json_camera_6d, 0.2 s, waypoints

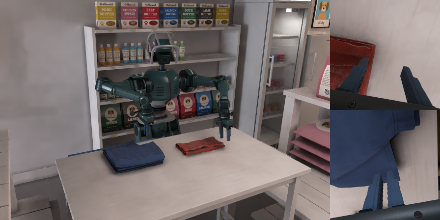R -107 138 1755, 1 95 31, -45 -27 85, 9. L 368 169 1801, 6 98 21, 45 16 -88, 56. Base. Camera 1723, 1 -95 -33
{"right": {"position": [-0.107, 0.138, 1.755], "rotation": [-0.891, 0.147, -0.429, -0.454, -0.271, 0.849], "gripper": 0.009}, "left": {"position": [0.368, 0.169, 1.801], "rotation": [0.891, -0.149, 0.428, 0.449, 0.159, -0.879], "gripper": 0.056}, "base": [0.000, 0.000, 0.000]}

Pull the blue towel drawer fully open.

{"right": {"position": [-0.140, 0.136, 1.762], "rotation": [-0.891, 0.144, -0.430, -0.454, -0.287, 0.844], "gripper": 0.000}, "left": {"position": [0.368, 0.169, 1.802], "rotation": [0.891, -0.150, 0.428, 0.449, 0.159, -0.879], "gripper": 0.056}, "base": [0.000, 0.000, 0.000]}
